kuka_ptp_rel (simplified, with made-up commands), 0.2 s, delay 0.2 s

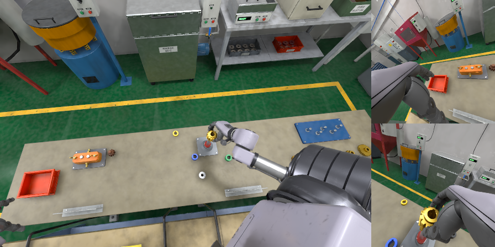R joints -42 23 122 -4 -41 64, 293 -348 221, 19 29 -94, 83 -55 0, 47, tips 15 15 124, 23 77 125, 5 76 125, -12 42 56, -28 39 51. L joints 24 25 91 25 -78 0, 592 425 359, 0 0 -100, -100 0 0, 96, tips 15 12 123, 26 -105 124, 5 -106 125, -16 -106 122, -40 -102 103. Torso joints 720. Base. Camera 201 -43 990, 28 -30 -91, -72 -69 0

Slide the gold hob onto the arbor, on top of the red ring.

R: PTP_REL {A1 1.05, A2 -1.60, A3 -2.69, A4 -0.04, A5 1.79, A6 -1.53}
R: GRIP(31.7)
